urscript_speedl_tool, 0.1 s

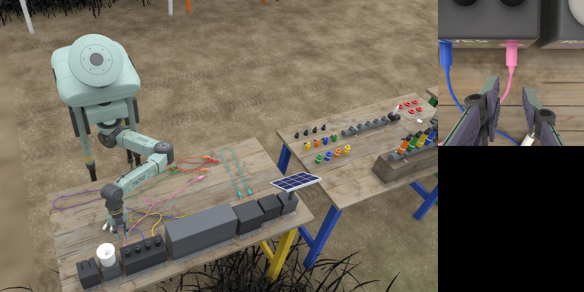R -333 1480 884, 9 98 -19, -91 0 -42, 26. Base. Camera 2399, 5 71 71, 100 -7 0

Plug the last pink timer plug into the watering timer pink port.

speedl(in_tool([-0.043, -0.002, -0.048, -0.01, -0.03, 0.03]), a=5)
rq_move(200)
set_base([0.000, 0.000, 0.00])
